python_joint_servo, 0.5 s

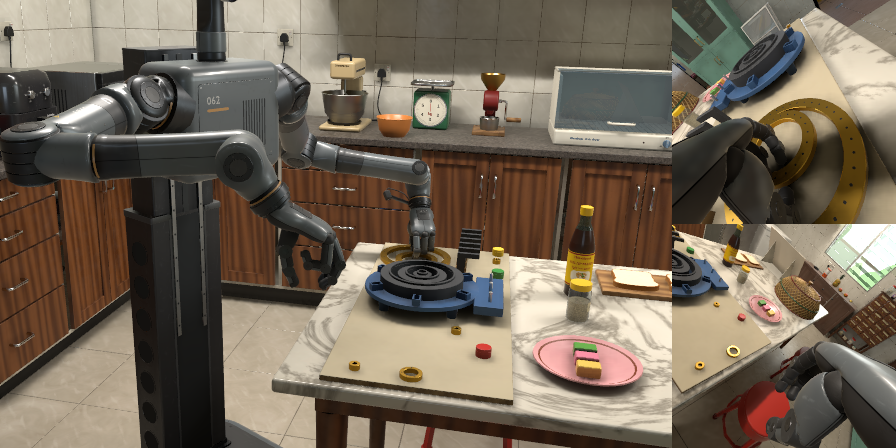R joints 32 78 -31 116 85 -56 -4, 564 -251 263, 0 0 -100, 71 70 0, 30, tips 17 23 123, 26 70 125, 6 70 124, -13 40 66. L joints -33 38 32 94 85 -76 -80, 246 558 10, -1 1 -100, -74 68 1, 14, tips 17 -25 107, 26 -68 108, 6 -44 75, -13 -40 67. Torso joints 700. Base. Camera 1271 -1042 681, -61 74 -29, 77 64 2
right.servo_j([0.558, 1.357, -0.544, 2.028, 1.477, -0.985, -0.067])
right.gripper.move(0.030)
right.move_thumb(0.017, 0.023, 0.123)
right.move_index(0.026, 0.070, 0.125)
right.move_middle(0.006, 0.070, 0.124)
right.move_ring(-0.013, 0.040, 0.066)
left.servo_j([-0.572, 0.667, 0.554, 1.633, 1.483, -1.329, -1.403])
left.gripper.move(0.014)
left.move_thumb(0.017, -0.025, 0.107)
left.move_index(0.026, -0.068, 0.108)
left.move_middle(0.006, -0.044, 0.075)
left.move_ring(-0.013, -0.040, 0.067)
torso.move(0.700)
base.move(0.000, 0.000, 0.000)

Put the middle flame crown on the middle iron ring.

right.servo_j([0.561, 1.355, -0.545, 2.029, 1.475, -0.987, -0.064])
right.gripper.move(0.031)
right.move_thumb(0.016, 0.023, 0.123)
right.move_ring(-0.013, 0.040, 0.067)
left.servo_j([-0.569, 0.666, 0.550, 1.624, 1.480, -1.327, -1.409])
left.gripper.move(0.006)
left.move_thumb(0.017, -0.030, 0.107)
left.move_index(0.026, -0.062, 0.108)
left.move_ring(-0.013, -0.040, 0.066)
